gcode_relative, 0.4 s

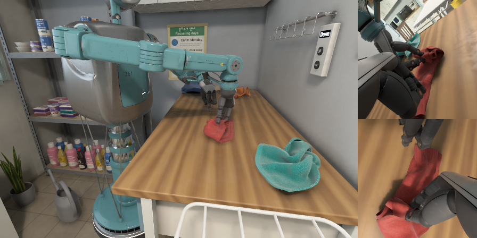R 556 -9 888, -12 -54 -84, 18 82 -55, 2, tips 16 33 125, 21 50 126, 4 51 126. L 478 96 902, 15 -15 -98, -71 67 -21, 0, tips 21 -44 80, 18 -48 125, 6 -44 75. Base. Camera 707 -697 1163, -41 84 -36, 90 43 -2

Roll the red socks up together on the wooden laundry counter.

T1 G91 G1 X0.6 Y6.0 Z-11.0 A1.2 B-0.4 C2.8 S0.0
